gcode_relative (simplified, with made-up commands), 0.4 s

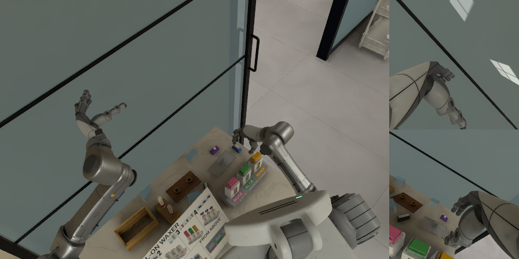R 588 -231 235, 9 18 -98, 92 37 15, 63, tips 12 11 135, 26 91 136, 7 90 135, -11 44 71. L 663 225 728, 71 -70 -9, -70 -71 -1, 104, tips 9 10 133, 25 -112 135, 7 -113 135, -11 -113 131. Base. Camera -34 181 1438, 55 -18 -82, -41 -91 -8

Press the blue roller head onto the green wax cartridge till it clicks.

T1 G91 G1 X63.5 Y-25.1 Z-55.4 A-4.7 B2.9 C-1.9 S66.2
T1 M100 (thumb) 0.9 0.1 -0.9
T2 G91 G1 X-0.4 Y-0.5 Z0.3
